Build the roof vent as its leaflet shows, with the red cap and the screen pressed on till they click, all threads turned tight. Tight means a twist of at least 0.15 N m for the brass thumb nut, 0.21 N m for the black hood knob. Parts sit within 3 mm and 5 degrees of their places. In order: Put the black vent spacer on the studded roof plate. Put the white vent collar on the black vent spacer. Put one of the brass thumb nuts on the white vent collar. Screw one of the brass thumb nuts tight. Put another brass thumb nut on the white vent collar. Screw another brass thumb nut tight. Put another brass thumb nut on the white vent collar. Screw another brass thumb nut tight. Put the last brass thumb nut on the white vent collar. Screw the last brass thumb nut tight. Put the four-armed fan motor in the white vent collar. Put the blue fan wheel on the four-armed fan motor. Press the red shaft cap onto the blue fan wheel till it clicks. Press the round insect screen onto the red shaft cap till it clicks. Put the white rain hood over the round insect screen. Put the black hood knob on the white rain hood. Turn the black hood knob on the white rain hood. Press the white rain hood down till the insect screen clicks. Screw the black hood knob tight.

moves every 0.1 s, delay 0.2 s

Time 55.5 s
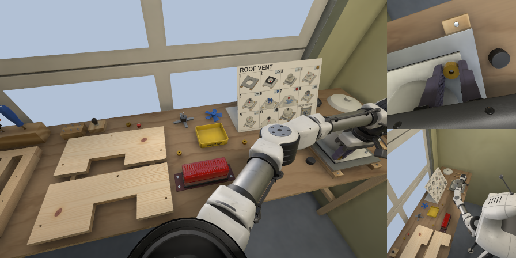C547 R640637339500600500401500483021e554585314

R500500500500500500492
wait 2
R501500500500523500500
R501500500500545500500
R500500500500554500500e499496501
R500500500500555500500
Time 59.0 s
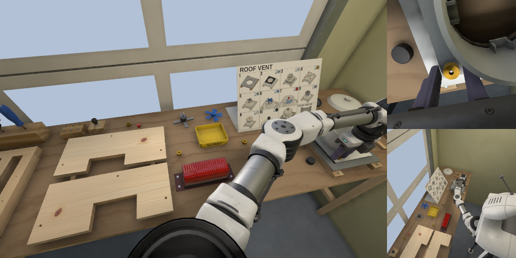C547 R640637339500600500591500541031e553582315

R500499500500439500500
R500501500499439500500
R500501500499440500500e500502499
R500500500500440500500
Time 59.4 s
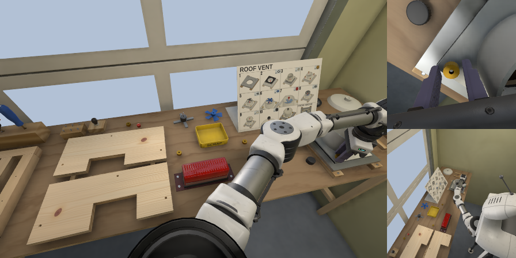C547 R640637339500600500525500597031e553583314

R500499500500439500500e499501500
R500500500500439500500
R500500501500439500500e499500500
R500500500499439500500
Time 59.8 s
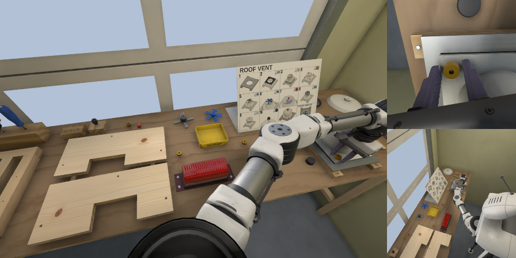C547 R640637339501600500441500580031e553584314

R500500500499439500500
R500500499500439500500
R500500499500439500500e500502500
R500500500500439500500
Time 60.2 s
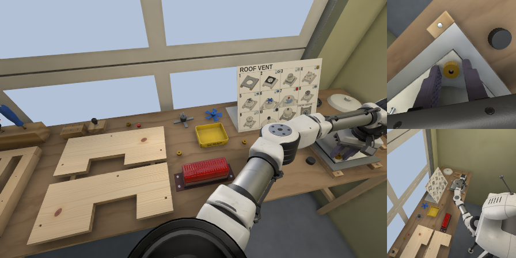C547 R640637339500600500400500504031e554585314

R500500501500439500500
R501501499500440499484e500503500
R500500499500440499500
R500499500499443500500
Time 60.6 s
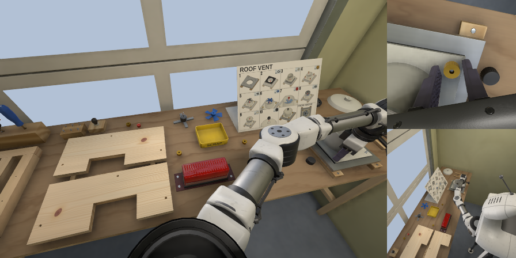C547 R640637339500600500434500425031e554586313

R500500500499463500500
R500501500500486500500
hold
hold
